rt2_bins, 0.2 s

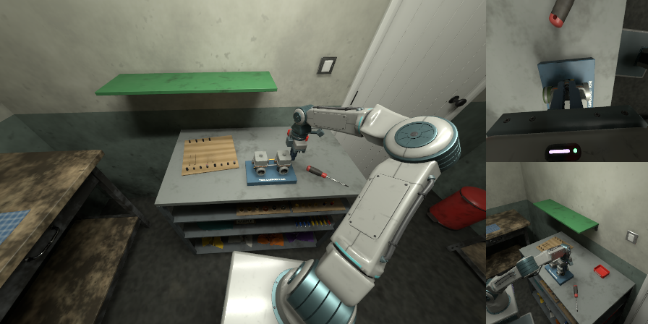R 594 -1 123, 0 0 -100, -98 -18 0, 8. Camera 3 161 672, 69 9 -72, 13 -99 0

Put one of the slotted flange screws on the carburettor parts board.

0 128 128 134 128 128 128 255
